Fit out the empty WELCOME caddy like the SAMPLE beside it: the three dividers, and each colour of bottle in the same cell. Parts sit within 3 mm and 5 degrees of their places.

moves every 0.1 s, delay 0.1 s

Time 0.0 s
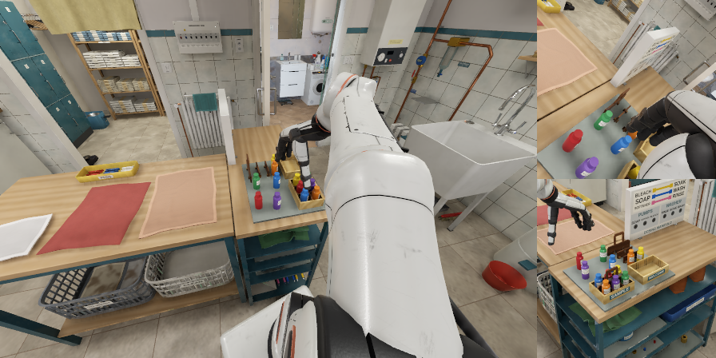C541 R524597374500600501453500588136t521485675i530648677m506649678r482650673l460647646e519540248

hold
Ri499500500m500497500
Ri497500500m500473498r500485502l500497502
Ri494500500m501437479r501441491l502469509
Ri493500499m502423446r502416458l509424494
Rm503444439r503429424l511413455
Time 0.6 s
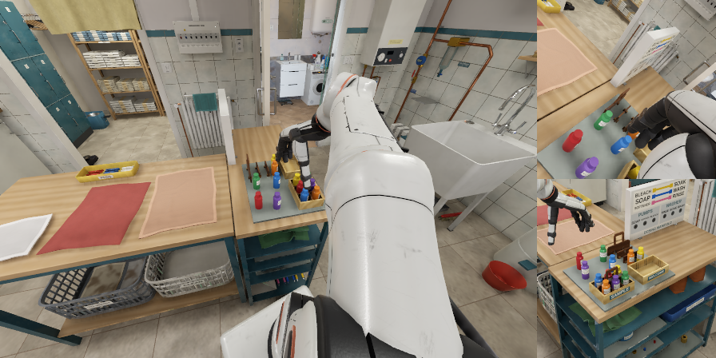C541 R524597374500600501453500588127t521485675i527648677m506618674r482627674l460639650e519540248

Rm502476456r501467433l506445432
Rm501495483r501494464l502484451
Rm500498491l501501481
Rm500500493r501500498l501502495
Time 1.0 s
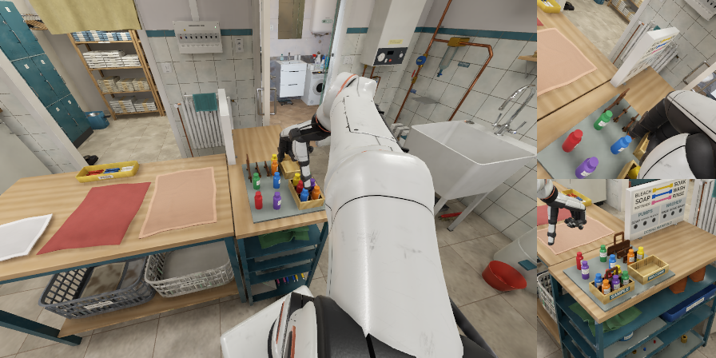C541 R524597374500600501453499588097t521484675i522643678m509562612r485557596l469554592e519540248

Rr501500499l500502495 B504502494
Rl500501496 B513507480
B524513463
B534518450
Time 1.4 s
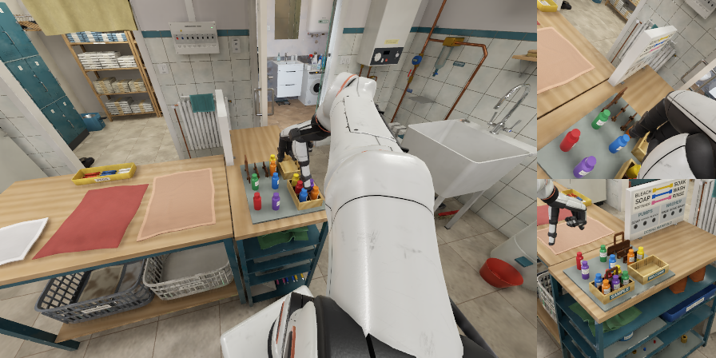C540 R524597375500600501453499588097t521484675i522643678m509562605r486557594l469556585e516540249

B539520443
B539520441
B533517450
B524512463
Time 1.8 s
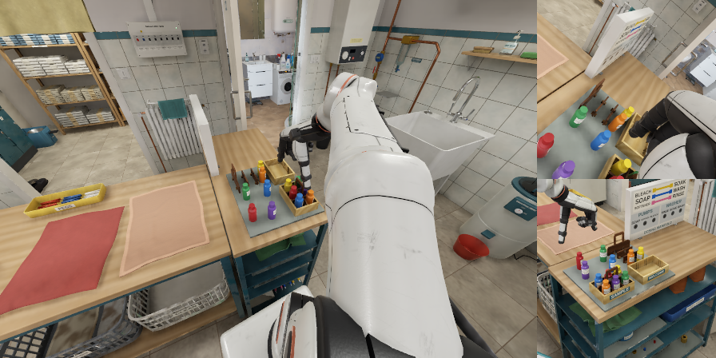C541 R524597374500600501453500588097t521484675i522643678m509562605r486557594l470556585e519540247

B512506481
hold
hold
hold
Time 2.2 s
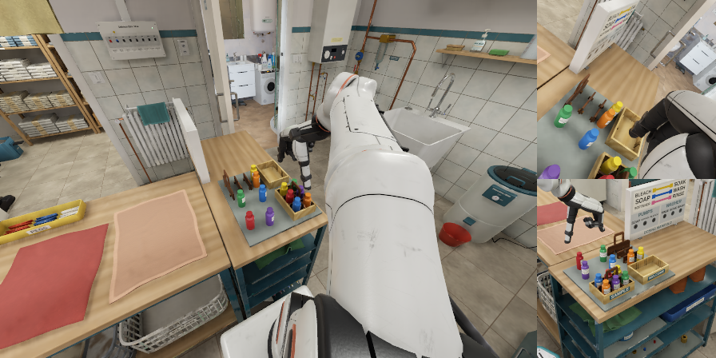C541 R524597374500600500453500588097t521484675i522643678m509562605r486557594l470556585e519540247

hold
R493505506500495500500t500501500i499501500
R486510512501488500500t500506501i499495500
R478517520501481501500t500512501i500490500
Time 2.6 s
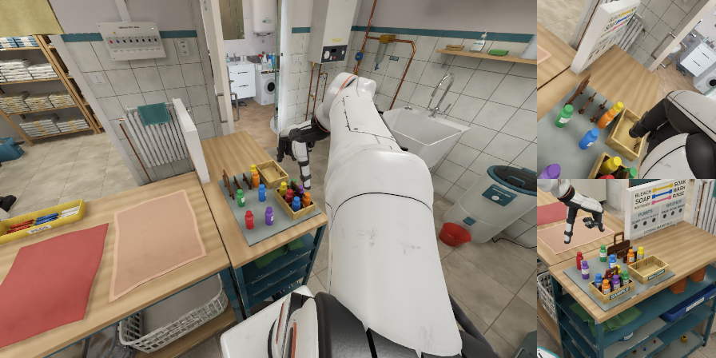C540 R523598376500600501450499587097t521485675i522643678m509562605r486557594l470556585e519539249

R471523526501475502500t500515501i500488500
R467526530501473502500t500513501i500489500
R466526530501472502500t500513500i500488500
R465526530501471503500t500512500i500488500
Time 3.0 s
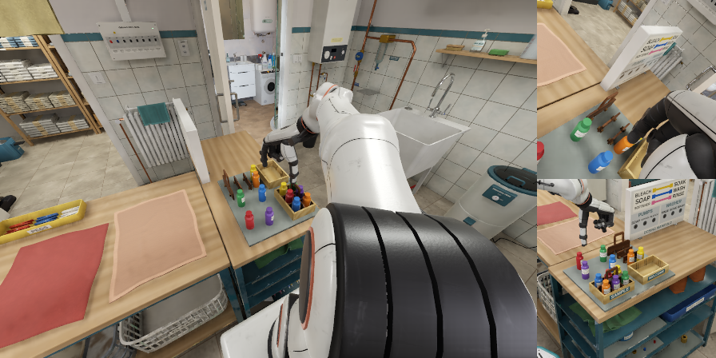C541 R509608388499600502421498561072t522502677i521628678m509562605r486557594l470556585e525535272

R465526530501471504500t500511500i500489500
R466525530501471503500t500511500i500488500
R467525530501472503500t500510500i500488500
R467526530501472503500t500509500i500488500
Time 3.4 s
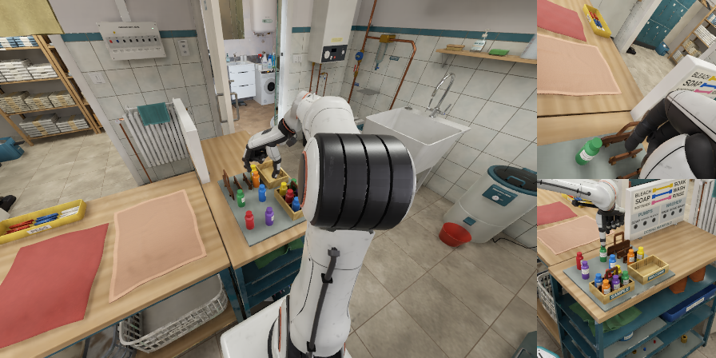C541 R495618399496600501403496525053t522514677i521615678m509562605r486557594l470556585e527538294

R468525529500473503500t500510500i500488500
R470523527500475503500t500510500i500494500
R471522526500476503500t500510500i500494500
R477517520500481502500t500500499i500498500
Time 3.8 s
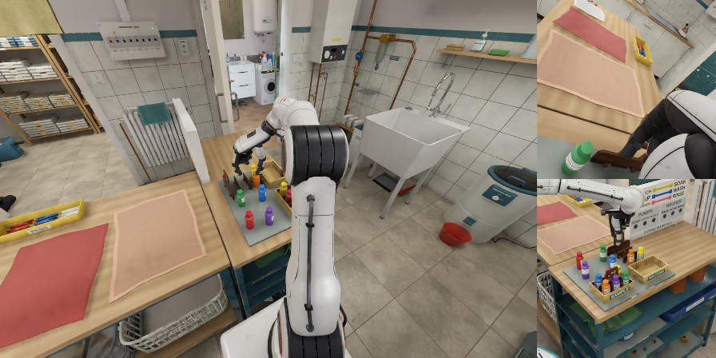C541 R481629412494600498402493483034t522526677i522601678m509562605r486557594l470556585e523550322

R483512514500487502500t500507499i501487498m500500498r500500498l501500498
R492505506501493501500t500503500i500497500m500500501r499500500l501500500
R497501501m500500501
R500499499t500499500i499503500r500500501
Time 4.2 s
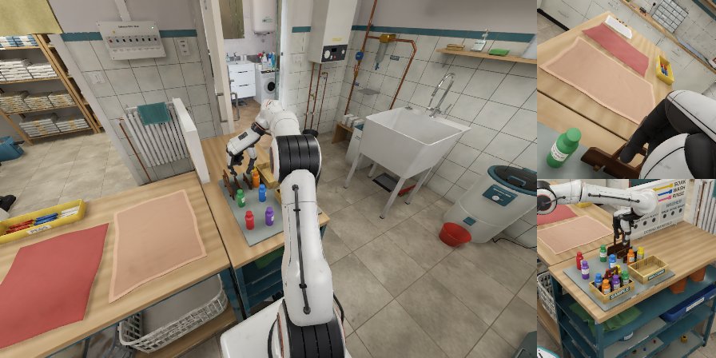C541 R473635418492600496408492462022t522533676i522593677m509561604r486557593l470556584e519562336

Rt500502500i499501500
hold
hold
R501498499
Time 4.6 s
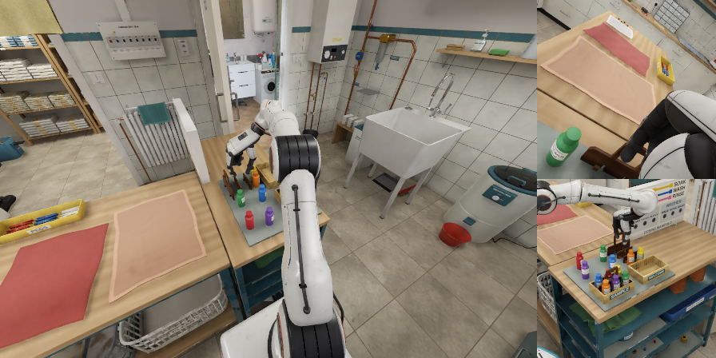C541 R473635418492600497408492462023t522535676i522597678m509562605r486557594l470556585e519562336

hold
R501498499
hold
hold
R499507499t500501500i500498500
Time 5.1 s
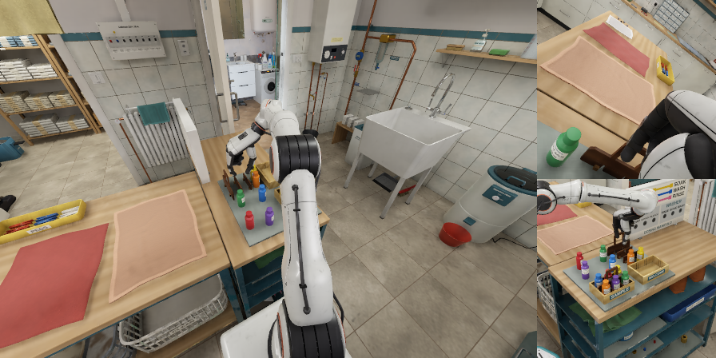C541 R473635418492600497408492462022t522536676i522597678m509562605r486557594l470556585e519561336

R498517498500499500500t500504500i500495500
R496529498i500494500
R495536497t499504500i500494500
R496535497t499504500i500494500
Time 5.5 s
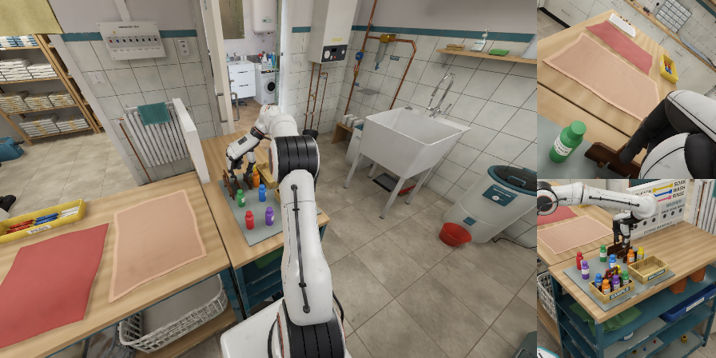C541 R472642418492600497408492461017t522539676i522593678m509561605r486557594l470556585e518563337

R497528497500500501500i500494500
R497516498t500504500i500494500
R498507498t500504500i500494500
R499502498t500504500i501494500
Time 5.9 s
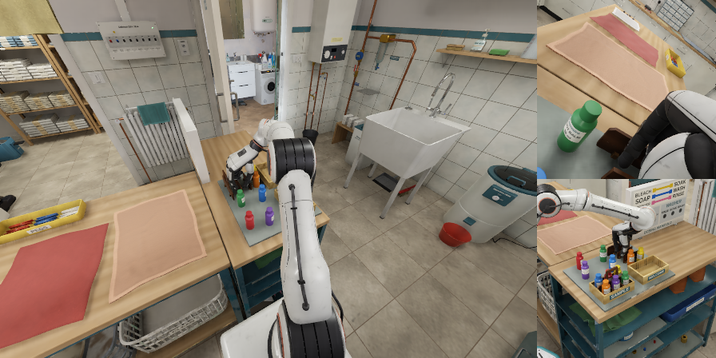C541 R470655417492600496408491461010t521543676i522586679m509562605r486557594l470556585e518565340

Rt500504500i501494500
Rt500504500i501493500
Rt500504500i501494500
Rt500504500i501495499
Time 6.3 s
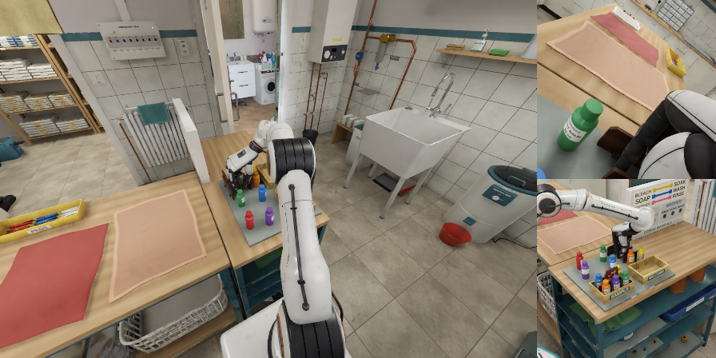C541 R470656417492600496408491461001t521548676i523579679m509562605r486557594l470556585e517565340

Rt500504500
Rt500501500
Rt500505498i500493498m500500498r500500498l500500498
Rt501510497i502487496m500499495r500500496l500500496
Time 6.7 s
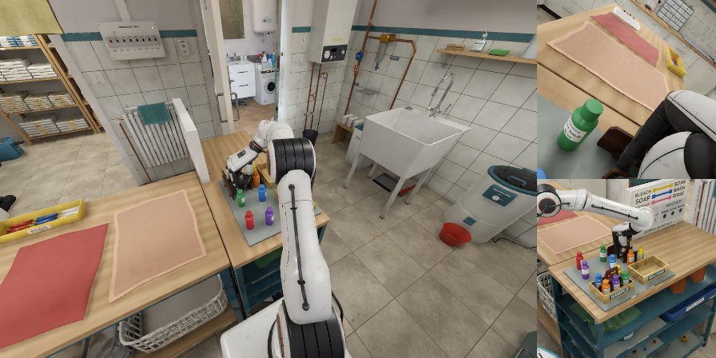C541 R470656417492600496408491461000t522551677i524575678m509562606r486557594l470556585e517565339

R500497499t501514495i502484494r500500496l501500496
R500489499m500500495r500500496l501501496
R501478500500501500500t501515495m500500495r500500496l501501496
R505464505500508499500i502486495r500500496
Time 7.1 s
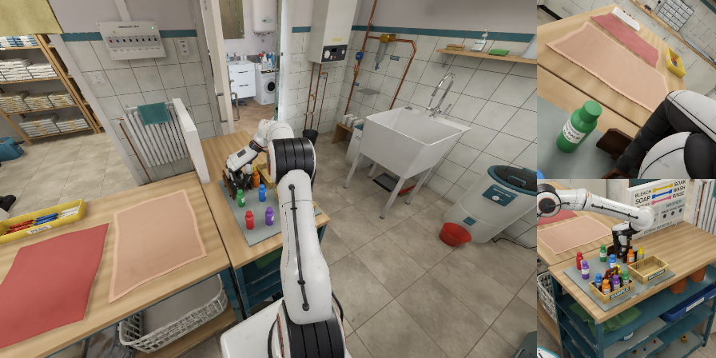C541 R470654417491600496408491461000t521551676i524572678m509561600r486557590l470556581e517565339

R510455511499516499500m500500496r500501496l500501497
R516457517499525500500t503515496m500500496r500501496l500501497
R520465521498532500500
R522473523498536500500m500501496r499501496l500501497
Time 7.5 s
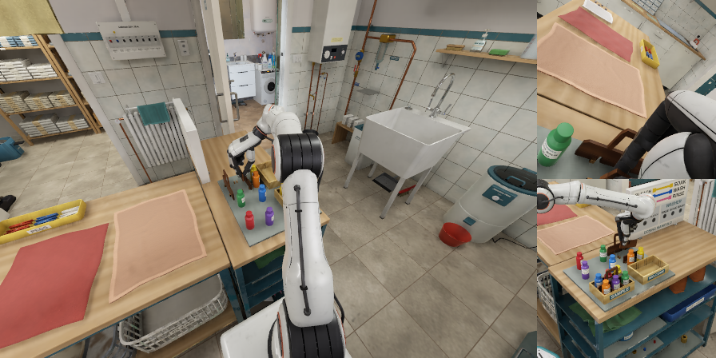C541 R475635423492600497401491490000t520552676i524573678m509561594r486557584l470558576e522557332

R522480524499538499500
R522487524499538500500
R522491524500538500500m500502498r500502498l500501498
R523498524500538500500
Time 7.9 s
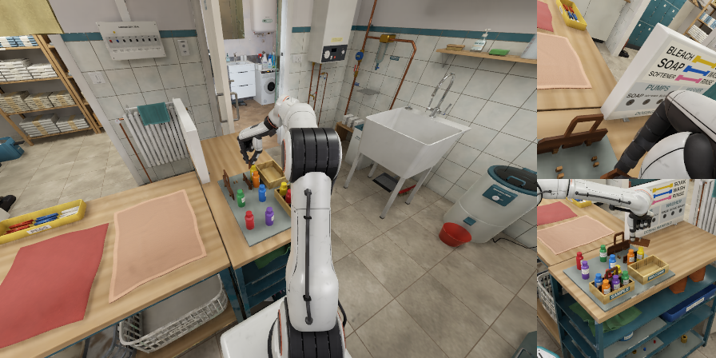C541 R483628433490599497408492538000t520552676i524573678m509562591r486558581l469559574e525552325

R522504523500537500500
R521515522500535500500t504514496r499502499
R518524519501531500500
R512528512502522499500
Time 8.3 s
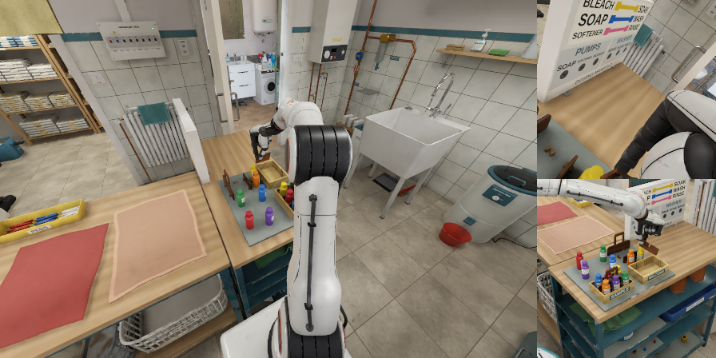C541 R492630444488599500442493581000t520552676i524573678m509564589r486560579l469559572e525548319

R506526505502512499500
R502518501
R501508499
R500502499
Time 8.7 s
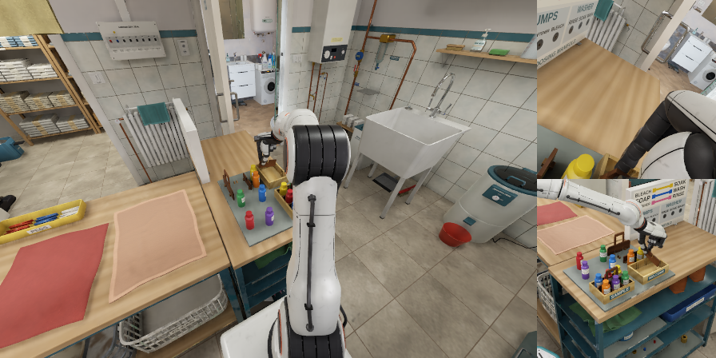C541 R496640448488599503461493592000t520552676i524573678m509564589r485561579l469560572e525548319

R500500499
hold
hold
R502502502502500493500
